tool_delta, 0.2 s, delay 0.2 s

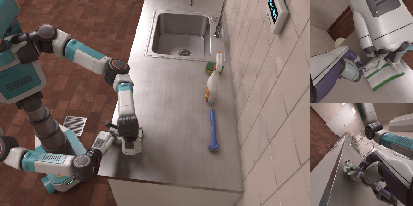R -192 988 587, 36 81 46, 20 -55 81, 0, tips 16 43 119, 24 57 122, 6 56 122, -8 28 65, -17 30 56. L -108 988 576, 8 73 68, 8 -69 72, 0, tips 16 -42 120, 24 -57 122, 6 -57 122, -8 -28 65, -17 -31 56. Camera 1052, 0 78 63, 100 0 0

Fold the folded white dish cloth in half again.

R495450503498500500500t501508497i499495498m500496498r500500499l500500501 L501450492497499500500t500489496i499506498m500505497r500500499l501500501
